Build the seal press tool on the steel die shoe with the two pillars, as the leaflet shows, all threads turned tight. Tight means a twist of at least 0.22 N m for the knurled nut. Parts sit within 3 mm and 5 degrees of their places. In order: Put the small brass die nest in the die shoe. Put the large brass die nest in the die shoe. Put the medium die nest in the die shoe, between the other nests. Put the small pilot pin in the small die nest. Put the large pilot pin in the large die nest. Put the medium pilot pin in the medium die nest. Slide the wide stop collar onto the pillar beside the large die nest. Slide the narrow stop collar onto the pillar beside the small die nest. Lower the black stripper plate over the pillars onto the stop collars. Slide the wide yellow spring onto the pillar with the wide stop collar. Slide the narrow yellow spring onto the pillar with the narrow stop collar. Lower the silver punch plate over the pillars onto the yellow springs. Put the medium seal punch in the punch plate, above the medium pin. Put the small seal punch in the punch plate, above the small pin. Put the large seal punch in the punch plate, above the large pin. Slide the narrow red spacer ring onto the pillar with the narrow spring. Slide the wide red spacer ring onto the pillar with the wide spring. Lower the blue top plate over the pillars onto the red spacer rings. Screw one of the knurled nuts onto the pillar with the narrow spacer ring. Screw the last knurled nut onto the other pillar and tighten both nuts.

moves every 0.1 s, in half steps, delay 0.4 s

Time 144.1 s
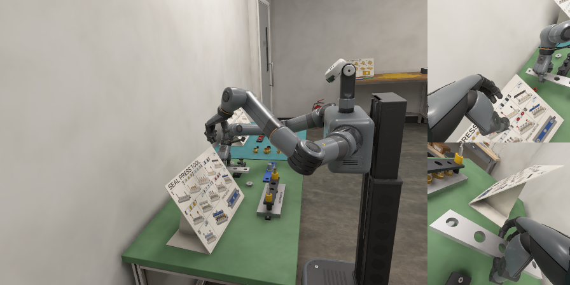C518 R506658598499600501457500410023t516520608i526573609m506545563r486543557e595625655 L497594534500600500578500438042t517482623i526424624m506423624r487460566e564588456

R553476467498464499500
R550478468498464499500
R548478467501466498500e491490495
R548478467501466498500e489488494
R549480466500466500500
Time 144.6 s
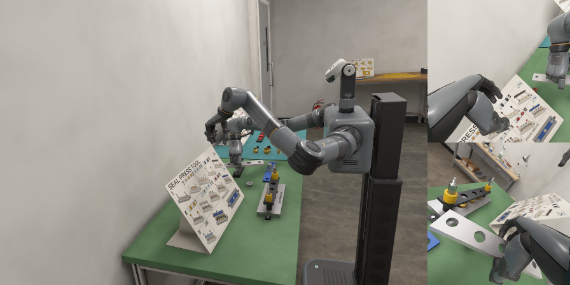C518 R522650588500600501486501401023t516520608i526573609m506545563r486543557e596625656 L497594534500600500578500438042t517482623i526424624m506423624r487460566e564588456

R549480466500466500500
R547480465500466500500
R548480463499466497500
R548480463499466497500
R548480463500466500500
